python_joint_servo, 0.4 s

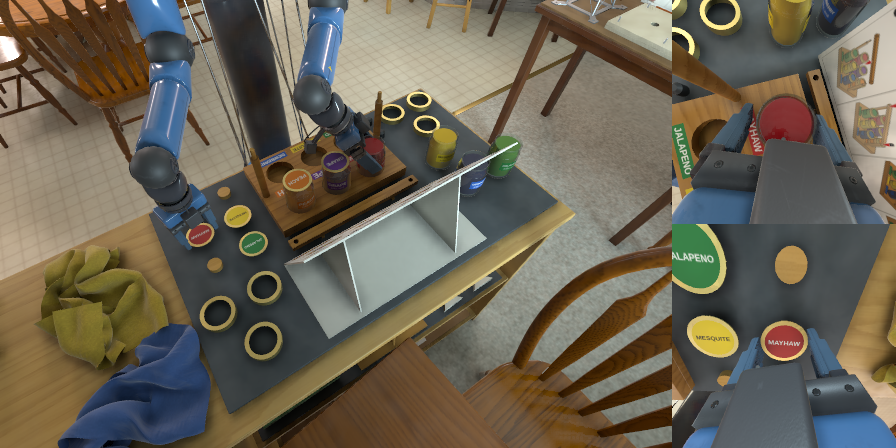R joints 25 4 88 0 -92 -39, 425 -374 30, 0 0 -100, 26 -97 0, 64. L joints -37 13 78 -34 -98 99, 482 67 84, 24 52 -82, 91 -42 0, 84. Torso joints 777. Base. Camera 974 -312 723, -48 26 -84, 53 85 -4
right.servo_j([0.429, 0.070, 1.528, -0.002, -1.602, -0.689])
right.gripper.move(0.064)
left.servo_j([-0.650, 0.228, 1.368, -0.598, -1.711, 1.732])
left.gripper.move(0.084)
torso.move(0.777)
base.move(0.000, 0.000, 0.000)

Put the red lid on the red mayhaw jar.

right.servo_j([0.395, 0.067, 1.604, -0.002, -1.674, -0.654])
right.gripper.move(0.061)
left.servo_j([-0.668, 0.228, 1.450, -0.604, -1.788, 1.701])
